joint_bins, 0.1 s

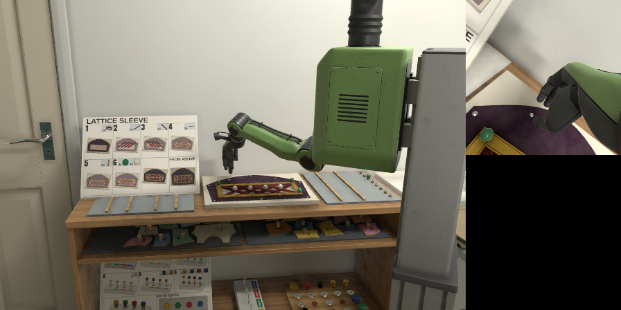R joints 26 30 80 -80 44, 583 -454 69, 2 -3 -100, 63 -78 4, 24, tips 15 28 124, 23 67 125, 7 66 125, -10 41 66. Torso joints 750. Base. Camera -96 886 548, 43 -86 -27, -90 -44 0

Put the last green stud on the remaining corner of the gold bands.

128 128 128 128 128 63 128 128 128 128 128 128 128 128 128 128 128 128 128 128 128 124
